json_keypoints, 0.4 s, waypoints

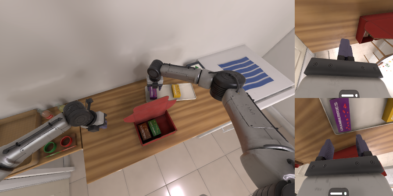R 603 -231 137, 0 0 -100, -35 -94 0, 62. L 459 113 193, -6 -27 -96, -22 -94 27, 0. Base. Camera 221 -25 764, 45 -19 -87, -38 -92 0
{"right": {"points": [603.8, -231.5, 256.6, 617.7, -192.7, 136.6, 589.1, -269.6, 136.5]}, "left": {"points": [467.2, 144.7, 308.0, 457.2, 103.5, 195.3, 461.6, 122.2, 189.8]}, "base": [0.0, 0.0, 0.000]}

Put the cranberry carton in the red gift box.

{"right": {"points": [627.7, -240.2, 201.7, 642.2, -201.5, 81.7, 613.7, -278.5, 81.6]}, "left": {"points": [467.4, 144.6, 308.2, 457.4, 103.1, 195.6, 461.9, 122.2, 190.0]}}
